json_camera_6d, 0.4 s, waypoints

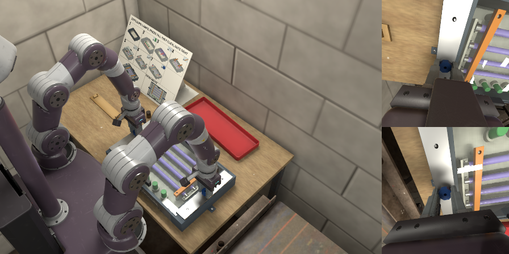R 53 230 1342, 1 66 75, -70 -53 48, 27. L -224 18 1531, 0 66 75, 69 54 -48, 28. Base. Camera 1241, -1 -66 -75
{"right": {"position": [0.053, 0.230, 1.342], "rotation": [-0.717, 0.524, -0.460, -0.697, -0.534, 0.478], "gripper": 0.027}, "left": {"position": [-0.224, 0.018, 1.531], "rotation": [0.721, -0.521, 0.458, 0.693, 0.539, -0.479], "gripper": 0.028}, "base": [0.000, 0.000, 0.000]}

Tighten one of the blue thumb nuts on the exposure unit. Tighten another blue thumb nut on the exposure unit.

{"right": {"position": [0.053, 0.229, 1.342], "rotation": [-0.991, -0.098, 0.089, 0.133, -0.743, 0.656], "gripper": 0.017}, "left": {"position": [-0.223, 0.018, 1.531], "rotation": [0.991, 0.102, -0.089, -0.136, 0.745, -0.653], "gripper": 0.017}, "base": [0.001, 0.000, -0.001]}
